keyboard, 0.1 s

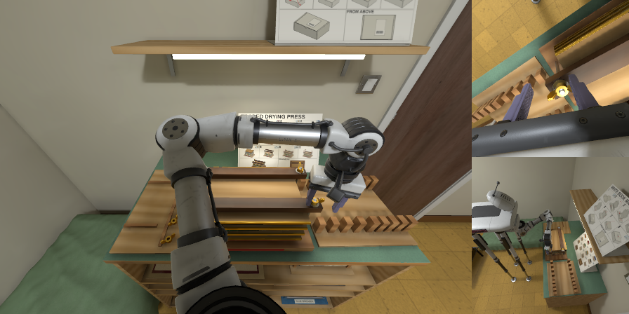R 246 401 281, 0 100 0, -95 0 32, 60. Base. Head 0 39. Camera 613, 0 63 78, 100 0 0

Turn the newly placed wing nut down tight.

> a2 w5 q2
